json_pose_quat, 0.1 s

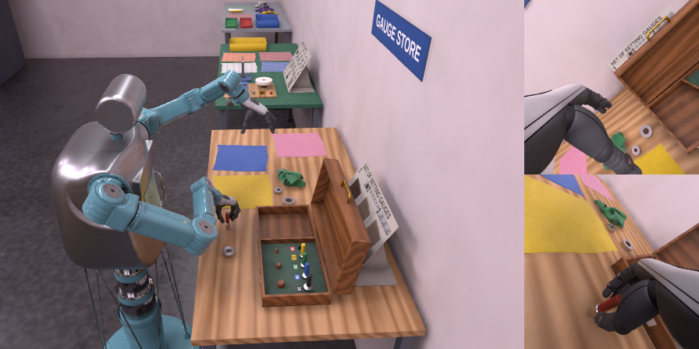R 375 147 54, 0 0 -100, 88 48 0, 25, tips 15 25 124, 24 65 125, 6 65 125. L 507 276 383, 0 0 -100, -100 0 0, 96, tips 15 12 123, 21 -106 124, 4 -106 125. Base. Camera 416 -1245 1143, 6 84 -53, 100 -7 0
{"right": {"position": [0.375, 0.147, 0.054], "rotation": [0.001, 0.508, 0.861, 0.002], "gripper": 0.025, "thumb": [0.015, 0.025, 0.124], "index": [0.024, 0.065, 0.125], "middle": [0.006, 0.065, 0.125]}, "left": {"position": [0.507, 0.276, 0.383], "rotation": [0.000, 0.708, -0.707, 0.000], "gripper": 0.096, "thumb": [0.015, 0.012, 0.123], "index": [0.021, -0.106, 0.124], "middle": [0.004, -0.106, 0.125]}, "base": [0.000, 0.000, 0.000]}

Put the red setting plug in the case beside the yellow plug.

{"right": {"gripper": 0.018, "thumb": [0.015, 0.028, 0.124], "index": [0.024, 0.060, 0.125], "middle": [0.006, 0.060, 0.125]}}
